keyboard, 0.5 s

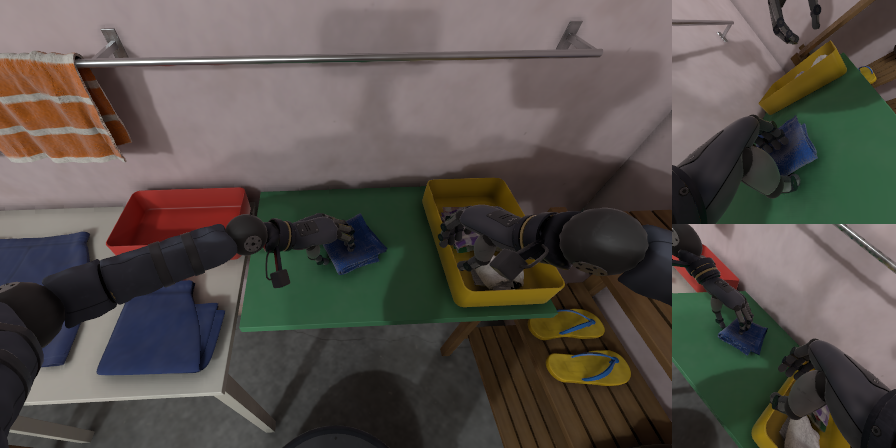R 210 445 309, -13 99 10, -38 -14 91, 33, tips 15 23 124, 21 71 125, 4 71 125, -12 72 122, -28 74 110. L 2 570 394, 34 93 16, -84 38 -39, 49, tips 15 -15 125, 21 -79 125, 4 -79 125, -13 -79 121, -27 -81 109. Base. Head 0 50. Camera 1417, 0 77 64, 100 0 0

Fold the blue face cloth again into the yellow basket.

R> x1 L> f2 j1 x12 thumb 0 -4 0 index 0 3 0 middle 0 4 0 ring 0 7 0 little 0 7 0
